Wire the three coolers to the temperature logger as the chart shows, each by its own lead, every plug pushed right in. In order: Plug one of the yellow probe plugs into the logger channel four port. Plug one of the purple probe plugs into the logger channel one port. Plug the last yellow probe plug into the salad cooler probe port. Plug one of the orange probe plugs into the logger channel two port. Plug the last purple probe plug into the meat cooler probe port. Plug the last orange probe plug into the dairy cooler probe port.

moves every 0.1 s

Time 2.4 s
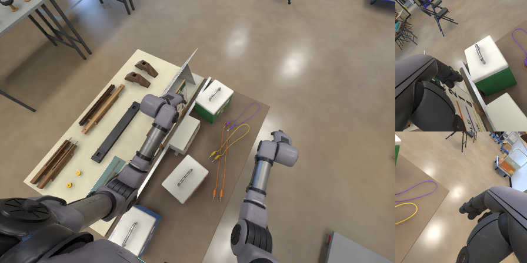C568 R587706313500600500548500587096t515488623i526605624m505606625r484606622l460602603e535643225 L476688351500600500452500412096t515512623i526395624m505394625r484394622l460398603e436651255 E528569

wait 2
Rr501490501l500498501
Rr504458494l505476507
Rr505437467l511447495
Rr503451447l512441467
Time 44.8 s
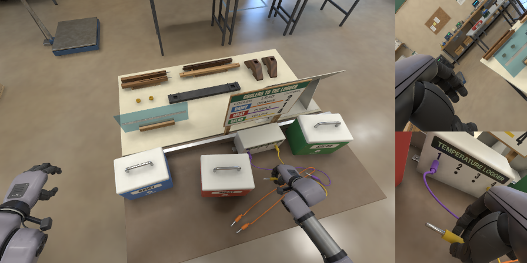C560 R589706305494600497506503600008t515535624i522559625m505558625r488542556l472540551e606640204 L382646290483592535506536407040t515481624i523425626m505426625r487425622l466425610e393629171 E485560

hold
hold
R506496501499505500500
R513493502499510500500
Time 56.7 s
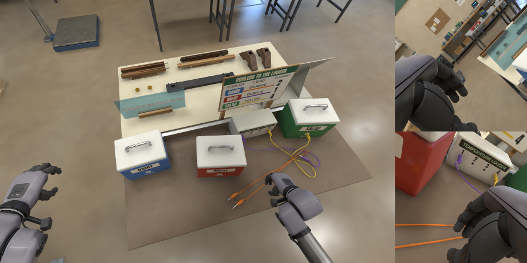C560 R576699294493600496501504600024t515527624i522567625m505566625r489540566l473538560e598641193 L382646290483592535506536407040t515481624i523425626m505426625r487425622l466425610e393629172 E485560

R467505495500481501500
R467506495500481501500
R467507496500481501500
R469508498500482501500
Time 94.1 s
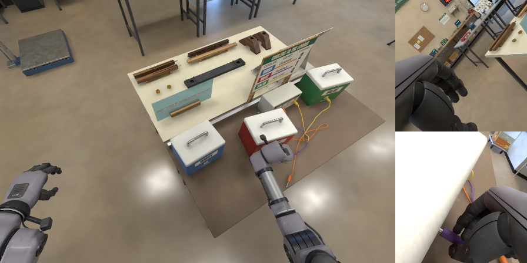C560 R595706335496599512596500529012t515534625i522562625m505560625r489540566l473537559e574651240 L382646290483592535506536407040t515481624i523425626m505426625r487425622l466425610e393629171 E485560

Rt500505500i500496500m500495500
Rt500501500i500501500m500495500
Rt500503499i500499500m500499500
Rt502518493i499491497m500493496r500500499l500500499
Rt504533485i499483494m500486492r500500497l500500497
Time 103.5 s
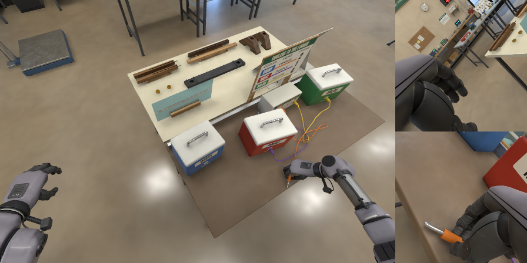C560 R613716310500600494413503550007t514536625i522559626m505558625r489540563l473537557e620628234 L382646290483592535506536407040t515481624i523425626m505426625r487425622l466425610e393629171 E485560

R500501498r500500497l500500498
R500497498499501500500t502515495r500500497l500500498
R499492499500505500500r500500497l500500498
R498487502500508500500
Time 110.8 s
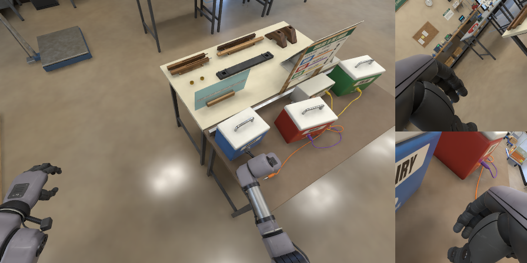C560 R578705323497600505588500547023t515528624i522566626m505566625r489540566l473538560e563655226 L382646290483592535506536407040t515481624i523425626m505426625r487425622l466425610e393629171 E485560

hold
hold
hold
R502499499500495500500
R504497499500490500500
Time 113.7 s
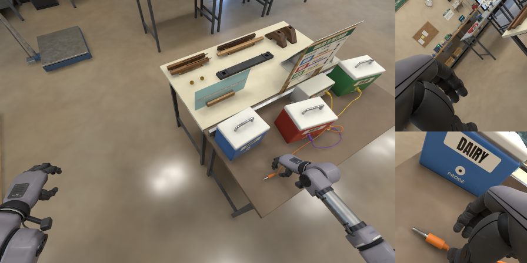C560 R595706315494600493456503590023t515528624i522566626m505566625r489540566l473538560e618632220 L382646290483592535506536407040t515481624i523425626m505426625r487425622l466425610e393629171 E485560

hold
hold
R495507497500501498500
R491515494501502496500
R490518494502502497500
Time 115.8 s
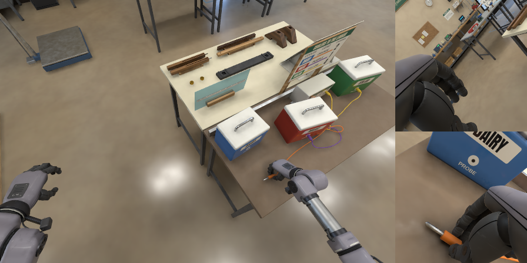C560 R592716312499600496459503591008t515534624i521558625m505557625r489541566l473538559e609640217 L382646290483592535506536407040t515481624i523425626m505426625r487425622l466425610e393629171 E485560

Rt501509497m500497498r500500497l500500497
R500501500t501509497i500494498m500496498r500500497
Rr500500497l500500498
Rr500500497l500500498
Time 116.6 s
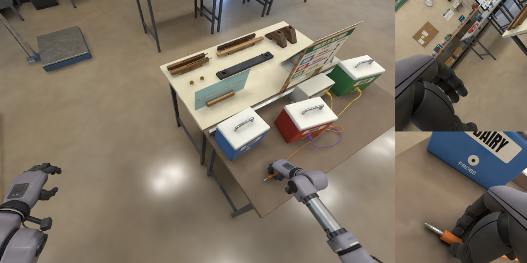C560 R592716313499600496459503591007t515535624i521558625m505556625r488542557l473538553e608640217 L382646290483592535506536407040t515481624i523425626m505426625r487425622l466425610e393629171 E485560

Rt502513496i499492497m500494498r500501499l500501498
R500501499m500495498r500501499
R500500499r500501499l500501499
R500497500
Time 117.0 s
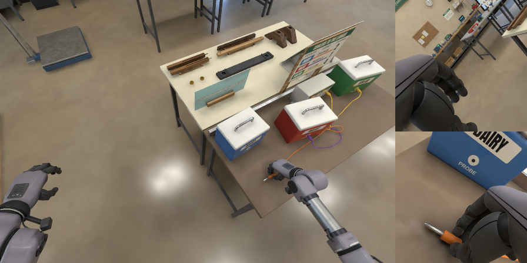C560 R592716312499600496459503591006t515535624i521558625m505556625r488543556l472539551e608640217 L382646290483592535506536407040t515481624i523425626m505426625r487425622l466425610e393629171 E485560

R500491500
R500482500
R500478500
R500478501
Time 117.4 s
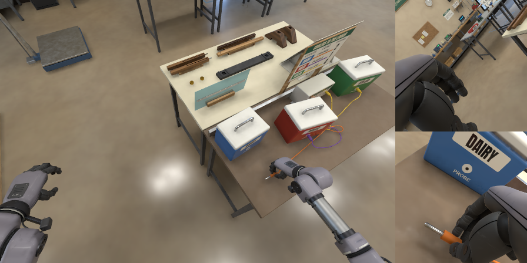C560 R592708313499600496459503591006t515535624i521558625m505556625r488543556l472540551e613637216 L382646290483592535506536407040t515481624i523425626m505426625r487425622l466425610e393629171 E485560

R500483501
R500493500
hold
hold
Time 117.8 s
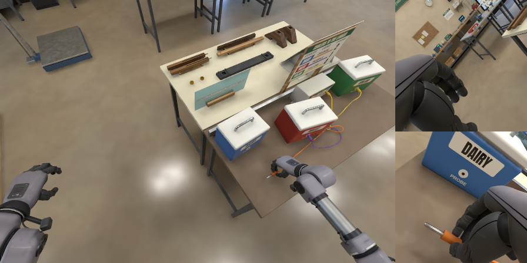C560 R592705313499600496459503591006t515535624i521558625m505556625r488543556l472540551e616634216 L382646290483592535506536407040t515481624i523425626m505426625r487425622l466425610e393629171 E485560

hold
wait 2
R499498501500505500500
R497496502500511500500
R495495502500515500500
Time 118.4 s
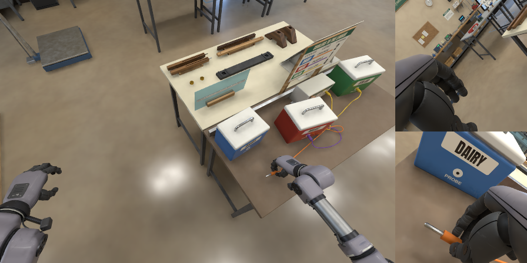C560 R591704313498600496466503594006t515535624i521558625m505556625r488543556l472540551e614635215 L382646290483592535506536407040t515481624i523425626m505426625r487425622l466425610e393629171 E485560

R495495503501517500500
R494494503501519500500
R493494503500519500500
R493496503500519500500
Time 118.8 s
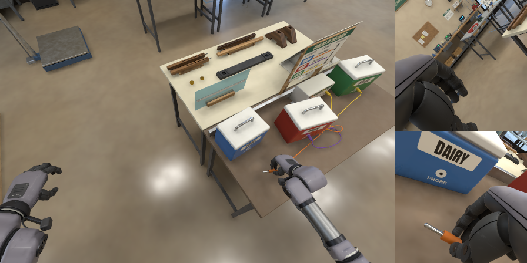C560 R589702314497600497493503600006t515535624i521558625m505556625r488543556l472540551e607640212 L382646290483592535506536407040t515481624i523425626m505426625r487425622l466425610e393629172 E485560

R493496503501520500500
R492498503501519500500
R492499503500519500500
R491500504500519499500
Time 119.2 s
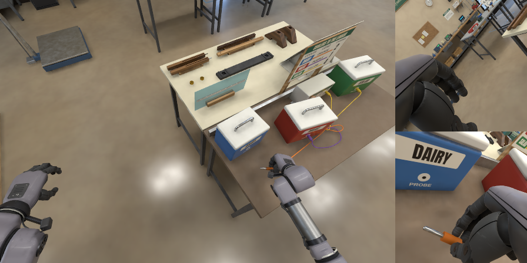C560 R586700316496600499526502597006t514536624i521557625m505557625r488543556l472540551e596647212 L382646290483592535506536407040t515481624i523425626m505426625r487425622l466425610e393629171 E485560

R491501504500519499500
R491503504500519500500
R493504505500519500500t501506498i500497500m500497499l500501500
R494504505500519499500
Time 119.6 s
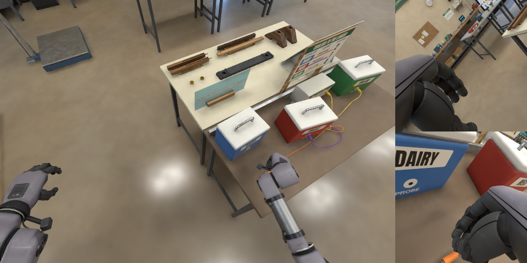C560 R582701318496600501553502585000t515543622i521554624m505552623r488543556l472540551e582652215 L382646290483592535506536407040t515481624i523425626m505426625r487425622l466425610e393629172 E485560

R494504505501518499500t499495502i500502501m500501502r500497511l501498508
R494504505501519499500t500497503i500498501m500499502
R495504505500519499500t500499502r500499508
R495505505500519499500t500502501i500496500
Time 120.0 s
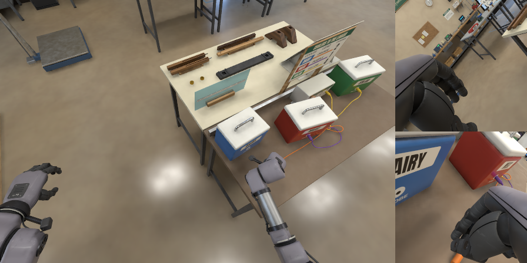C560 R580703321498600502575500567000t515540624i521553626m505551625r489540566l473538559e571654220 L382646290483592535506536407040t515481624i523425626m505426625r487425622l466425610e393629171 E485560

R496504504500513499500t500504499m500498499
Rt501510497i500495498m500495498r500500498l500500499
Rt501509497r500500497l500500497
R501500499t501504499i500497499m500498500r500500497
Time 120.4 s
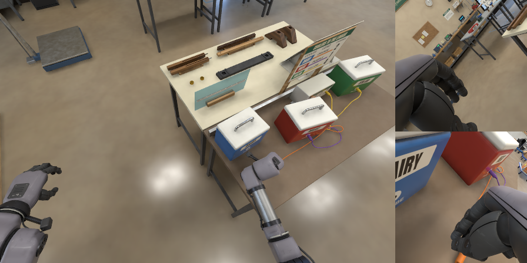C560 R579704321498600502580500560000t515542624i521552625m505549625r489540564l473538557e567655223 L382646290483592535506536407040t515481624i523425626m505426625r487425622l466425610e393629172 E485560

R500500500500500500500t501502499i500499500m500501500l500500499
Rt500495500i500505500m500507500r500500501l500500501
Rt500488500i501512500m500514500r500500503l500500503
Rt500487500i501513500m500515500
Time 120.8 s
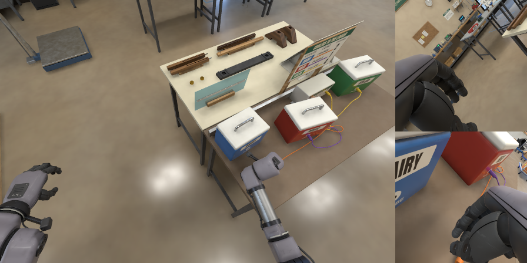C560 R579704322498600503580500560010t515534624i522560626m505560625r489540565l473538558e567655223 L382646290483592535506536407040t515481624i523425626m505426625r487425622l466425610e393629171 E485560

Rt500490500
hold
hold
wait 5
R499500500
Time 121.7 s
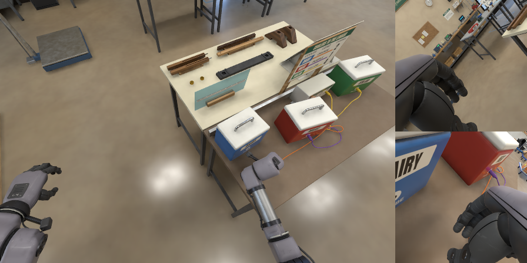C560 R579704322498600503580500560024t515527624i522566626m505566625r489540566l473538559e567655223 L382646290483592535506536407040t515481624i523425626m505426625r487425622l466425610e393629171 E485560

hold
hold
hold
R500490499
R500481497
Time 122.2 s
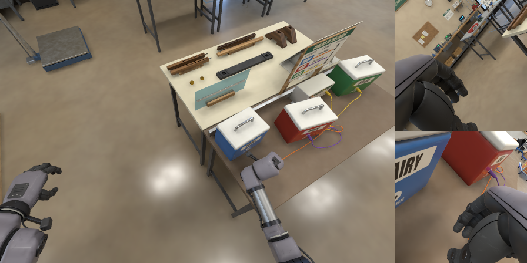C560 R579702321498600503580500560024t515527624i522566626m505566625r489540566l473538559e567655223 L382646290483592535506536407040t515481624i523425626m505426625r487425622l466425610e393629172 E485560

R501480497
R501483497
R500489498
hold
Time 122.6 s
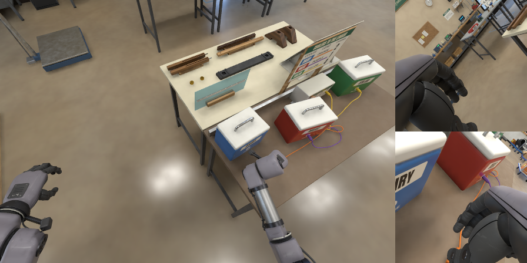C560 R579695320498600503580500560024t515527624i522566626m505566625r489540566l473538559e568655222 L382646290483592535506536407040t515481624i523425626m505426625r487425622l466425610e393629171 E485560

hold
hold
B500498500
B501493500
B502485500
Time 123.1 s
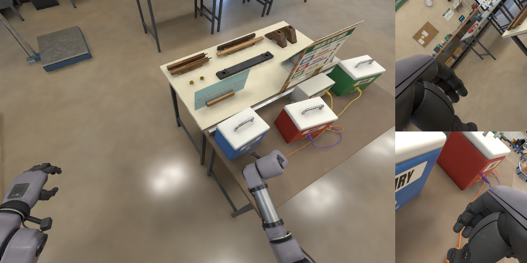C560 R579695320498600502580500560024t515527624i522566626m505566625r489540566l473538559e569655223 L382646290483592535506536407040t515481624i523425626m505426625r487425622l466425610e394629172 E485560

B503477500
B504469500
B504462500
B505456500
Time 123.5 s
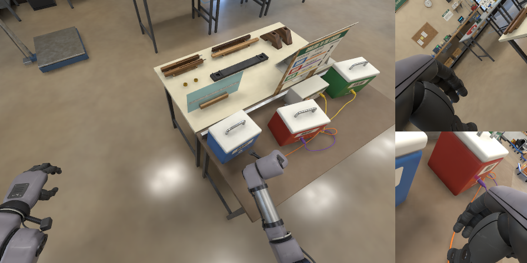C560 R579695320498600503580500560024t515527624i522566626m505566625r489540566l473538559e568655222 L382646290483592535506536407040t515481624i523425626m505426625r487425622l466425610e393629171 E485560

B506450500
B507445500
B507441501
B507437501
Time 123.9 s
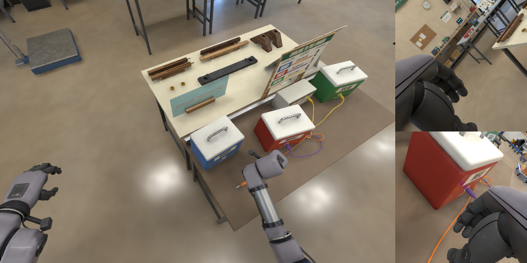C560 R579695320498600503580500560024t515527624i522566626m505566625r489540566l473538559e568655222 L382646290483592535506536407040t515481624i523425626m505426625r487425622l466425610e393629171 E485560

B508434500
B508431500
B508430500
B508431500
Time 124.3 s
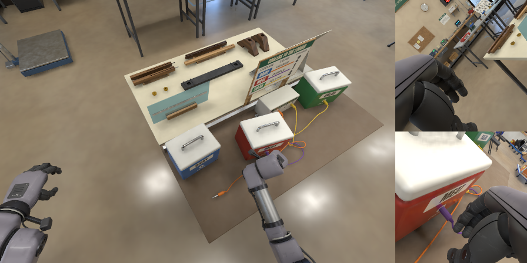C560 R579695320499600503580499560024t515527624i522566626m505566625r489540566l473538559e568655222 L383646290483592535506536407040t515481624i523425626m505426625r487425622l466425610e393629171 E485560

B508431500
B508433500
B508436500
B508438501
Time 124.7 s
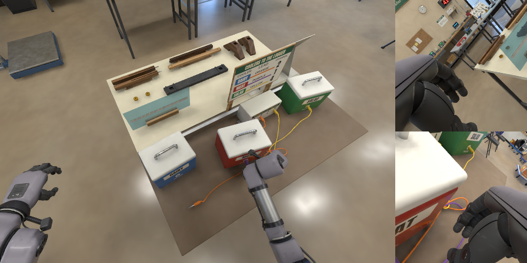C560 R579695320498600503580500560024t515527624i522566626m505566625r489540566l473538559e568655223 L382646290483592535506536407040t515481624i523425626m505426625r487425622l466425610e393629172 E485560

B507441501
B506447500
B505454500
B505460500
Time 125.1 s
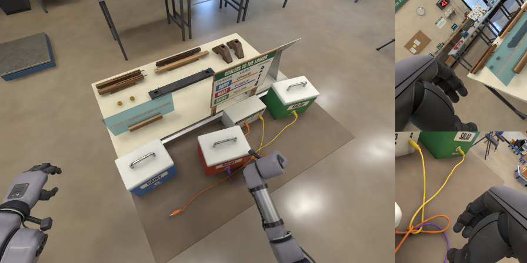C560 R579695320498600503580500560024t515527624i522566626m505566625r489540566l473538559e568655223 L382646290483592535506536407040t515481624i523425626m505426625r487425622l466425610e393629171 E485560

B504467500
B503473500
B502480500
B502488500
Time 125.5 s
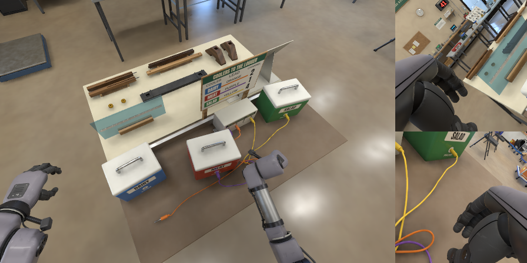C560 R579695320499600503580500560024t515527624i522566626m505566625r489540566l473538559e568655222 L383646290483592535506536407040t515481624i523425626m505426625r487425622l466425610e393629171 E485560

hold
hold
hold
hold
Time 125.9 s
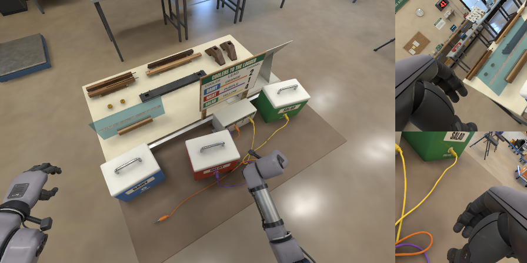C560 R579695320498600502580500560024t515527624i522566626m505566625r489540566l473538559e568655223 L382646290483592535506536407040t515481624i523425626m505426625r487425622l466425610e393629172 E485560

R501500501
hold
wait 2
Rt500499500i500503500m500499500
Rt500490502i501513502m500491494
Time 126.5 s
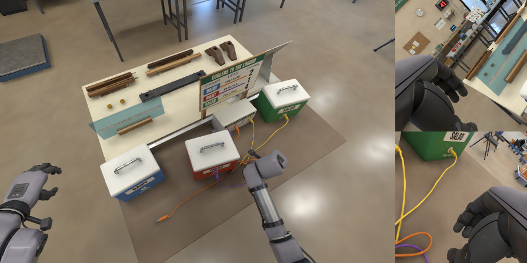C560 R579695320498600503580500560024t515527624i522567626m505566625r489540566l473538559e568655223 L382646290483592535506536407040t515481624i523425626m505426625r487425622l466425610e393629171 E485560

Rt500476502i503526502m500479476
Rt500467499i503530499m500480461
Rt500472497i502524497m500490465
Rt500483497m500499478
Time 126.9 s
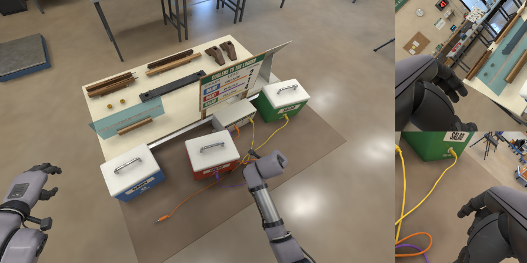C560 R579695320498600503580500560062t515495625i525600626m505544586r489540566l473538559e568655223 L382646290483592535506536407040t515481624i523425626m505426625r487425622l466425610e393629171 E485560

Rm500499489
Rm500499494
hold
hold
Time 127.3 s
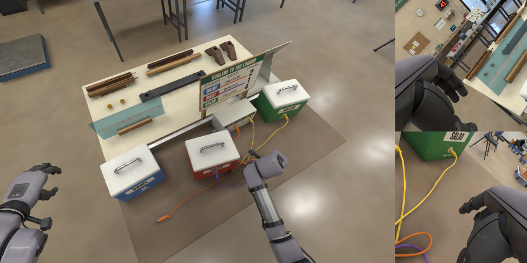C560 R579695320498600503580500560071t515488623i526604625m505543575r489540566l473538559e568655223 L382646290483592535506536407040t515481624i523425626m505426625r487425622l466425610e393629171 E485560

hold
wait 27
R498501501501495501500t500505502i500497501
R495503502502490501500t500509502i499494501
R493504502502486502500t500511501i499491501
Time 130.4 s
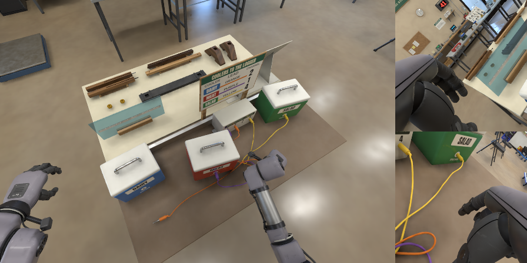C560 R578696321497600504573500568063t515493624i525599626m505543574r489540566l473538559e569655221 L382646290483592535506536407040t515481624i523425626m505426625r487425622l466425610e393629172 E485560

R492505502502484503500t500511500i499490500
R492505503502483503500t500508500i499490500
R491505503503482503500i499490500
R491505503502482504500t500502499i499490500
